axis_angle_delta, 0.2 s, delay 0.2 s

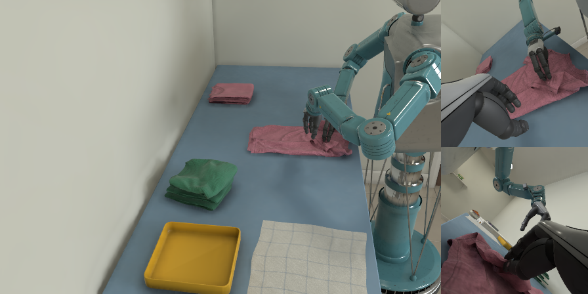R 323 14 48, 20 70 -69, 19 66 73, 0, tips 16 36 124, 21 49 125, 4 47 126. L 390 138 141, 0 0 -100, -31 95 0, 27, tips 15 -26 125, 21 -67 125, 4 -68 125. Base. Camera 429 1620 966, 17 -84 -52, -98 -18 -4

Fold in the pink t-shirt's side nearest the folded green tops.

right position: 0.0 -0.7 -0.4; rotation: -0.95 0.32 -0.01 1.7; thumb: 0.4 3.5 -1.8; index: -0.3 -2.3 -1.2; middle: 0.1 -1.2 -0.7
left position: 0.0 0.0 0.0; gripper: 2.6; thumb: 0.0 0.0 0.0; index: 0.0 0.0 0.0; middle: 0.0 0.0 0.0
